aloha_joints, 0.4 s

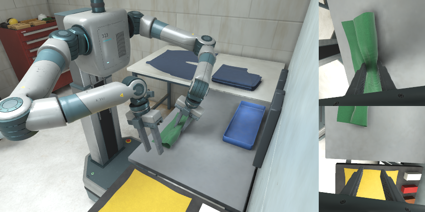R joints 74 58 -80 124 67 -85 -24, 559 -296 127, 27 0 -96, 96 0 27, 49. L joints 78 12 -99 85 -82 83 -17, 521 -15 25, -33 0 -94, 94 1 -33, 31. Torso joints 724. Base. Camera 905 -759 707, -47 69 -55, 84 55 -3
[1.365, 0.206, -1.721, 1.484, -1.439, 1.457, -0.302, 0.24, 1.292, 1.015, -1.400, 2.169, 1.165, -1.483, -0.426, 0.38, 0.724, 0.000, 0.000, 0.000]

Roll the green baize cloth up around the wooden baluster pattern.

[1.444, 0.240, -1.858, 1.964, -1.993, 1.371, 0.240, 0.16, 1.292, 1.016, -1.400, 2.168, 1.165, -1.483, -0.427, 0.38, 0.724, 0.000, 0.000, 0.000]
